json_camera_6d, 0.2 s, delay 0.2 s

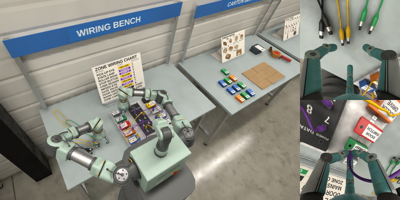R -207 94 1487, -9 63 77, -84 37 -39, 8, tips 0 -12 146, 10 6 146, -11 6 146. L -354 294 1364, -9 63 77, -27 -76 59, 74, tips 0 44 147, 39 -22 146, -39 -22 147. Base. Camera 1332, 9 -63 -77
{"right": {"position": [-0.207, 0.094, 1.487], "rotation": [0.531, 0.689, -0.494, -0.843, 0.366, -0.395], "gripper": 0.008, "thumb": [0.000, -0.012, 0.146], "index": [0.010, 0.006, 0.146], "middle": [-0.011, 0.006, 0.146]}, "left": {"position": [-0.354, 0.294, 1.364], "rotation": [-0.960, 0.153, -0.235, -0.266, -0.763, 0.589], "gripper": 0.074, "thumb": [0.000, 0.044, 0.147], "index": [0.039, -0.022, 0.146], "middle": [-0.039, -0.022, 0.147]}, "base": [0.000, 0.000, 0.000]}

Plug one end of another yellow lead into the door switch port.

{"right": {"position": [-0.207, 0.106, 1.500], "rotation": [0.529, 0.699, -0.482, -0.842, 0.359, -0.403], "gripper": 0.000, "thumb": [0.000, 0.003, 0.138], "index": [-0.011, -0.006, 0.132], "middle": [0.010, -0.006, 0.133]}, "left": {"position": [-0.361, 0.290, 1.407], "rotation": [-0.960, 0.153, -0.235, -0.266, -0.763, 0.589], "gripper": 0.074, "thumb": [0.000, 0.044, 0.147], "index": [0.039, -0.022, 0.146], "middle": [-0.039, -0.022, 0.147]}, "base": [0.000, 0.000, 0.000]}
